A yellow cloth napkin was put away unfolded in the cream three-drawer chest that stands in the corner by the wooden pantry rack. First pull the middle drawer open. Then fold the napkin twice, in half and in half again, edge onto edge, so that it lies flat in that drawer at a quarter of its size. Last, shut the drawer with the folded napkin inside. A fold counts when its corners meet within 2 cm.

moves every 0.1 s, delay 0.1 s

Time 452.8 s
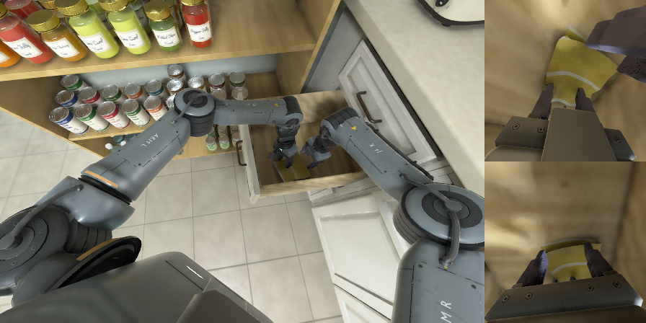C569 R572674319496600500527501404070e578573252 L548679317518595474556468424045e469588317 E531569

L502496498
L501497499
L500498499
L500499500
hold
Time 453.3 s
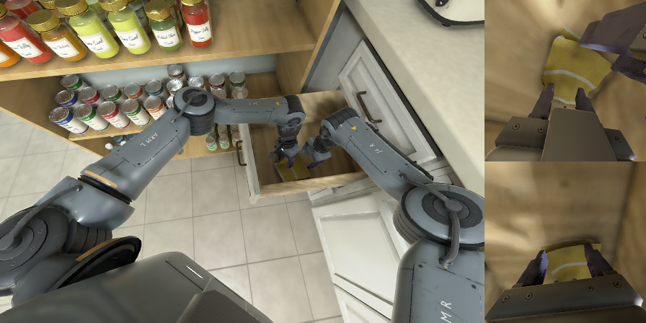C569 R572674319496600500527501404070e578573252 L549677316518595474556468424045e469587317 E531569

hold
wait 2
L499501502
L497501503
L495502505
L494503508
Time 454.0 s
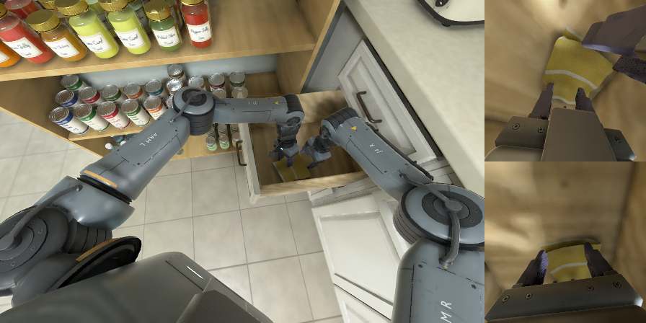C569 R572674319496600500527501404070e578573252 L547677317518595474556468424045e468587317 E531569

R501500498500497499500 L493502510501502501500
R503499496500493499500 L492500511503504502500
R505498494500489499500 L491498512505508503500
R506497492500486499500 L491497512506511503511
R504497493500488499500 L494498509505513502500
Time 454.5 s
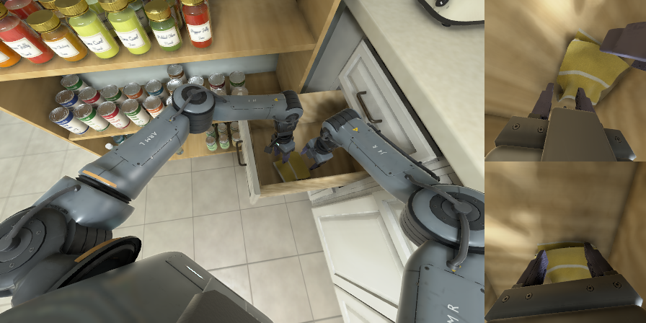C569 R574674317498600499541500409070e580570251 L543677323511597479548476416045e469584317 E531569

R502499495500491500500 L497499506504515501500
R501500497500493500500 L499500504503516500500
R501500498501495500500 L501499502502517499500
R501500498501495500500 L502499502502517499500e509491495
R501500498500495500500 L502500502503517499500
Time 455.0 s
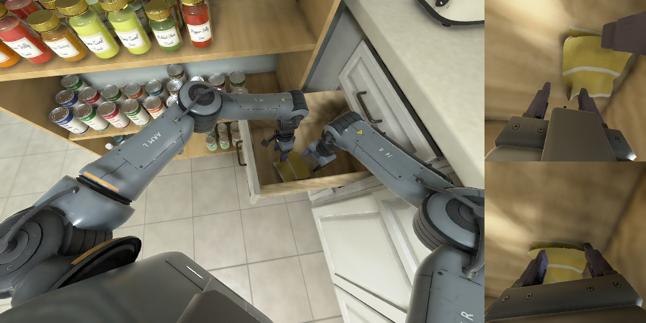C569 R575674315498600500553501415070e583569249 L542677326506598481520481404056e474581315 E531569

R501500499500495500500 L502500501502517498500
R500500499500495500500 L501500502502517498500
R500500498500495500500 L501500502502517499500
R500500498500495500500 L502500501502517499500
R501500498500495499500 L502500502502517498500
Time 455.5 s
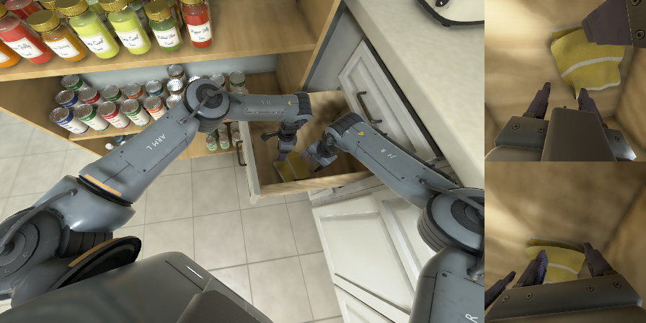C569 R575673314499600500562500422070e583568249 L544677327503599484483485403056e478578313 E531569

R501500498500495499500 L502500502502516498500
R500500498500496500500 L501500502502516499500
R501500498500496500500 L502500502502517499500
R501500498500495500500 L503499501502517498500
R501499498500495500500e505503498 L502499502503517498500
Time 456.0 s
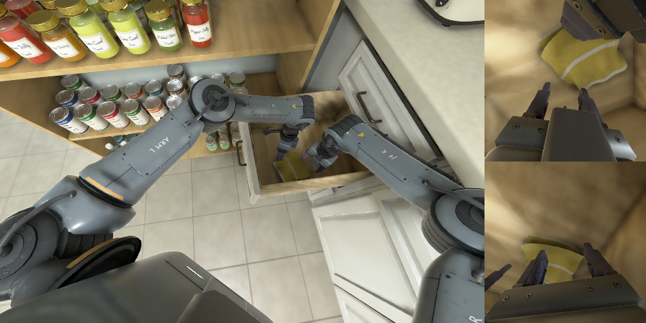C569 R575674313499600500569500428070e583567248 L545677327501599487452490413056e480576311 E531569

R500499499500495500500e504503498 L501500503503517498500
R501500498500495500500e502500500 L502500502502517499500e505493497
R500500498500495500500e501496500 L502500501502517499500
R501500498501495500500e502496498 L502499502502517498500
R501501498500495500500 L501501502502516498500
